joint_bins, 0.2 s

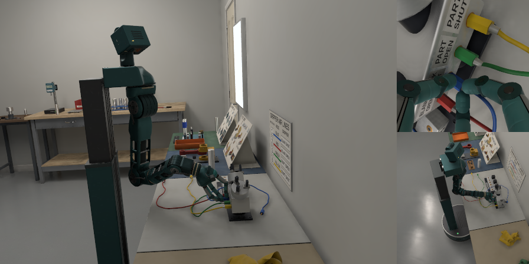R joints 46 -17 135 40 -56 148, 389 -164 72, 55 -6 -84, -80 24 -54, 9, tips 0 -18 152, 7 4 148, -11 6 150. Torso joints 636. Base. Camera 157 -1512 646, 11 97 -20, 99 -12 -6

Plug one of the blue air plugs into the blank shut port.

127 128 128 127 128 128 66 128 128 128 132 131 129 125 130 129 128 128 128 128
